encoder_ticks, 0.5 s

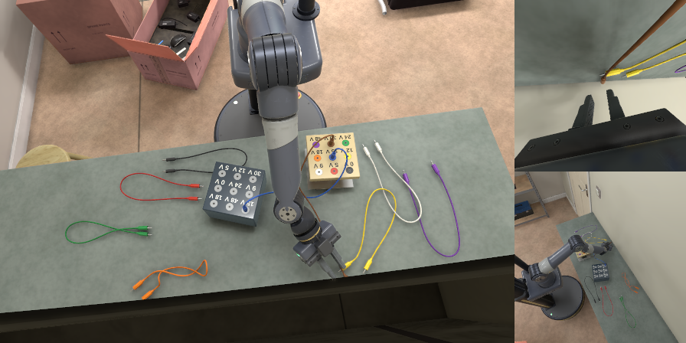R joints -2 70 67 102 28 54, 748 121 54, 66 47 -58, -59 80 -2, 26. Torso joints 545. Base. Camera 811 -22 968, -36 -4 -93, 9 99 -8
2030,2847,2808,3207,2364,2659,26,545,0,0,2048

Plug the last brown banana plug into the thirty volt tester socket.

2030,2859,2803,3230,2368,2640,26,545,0,0,2048
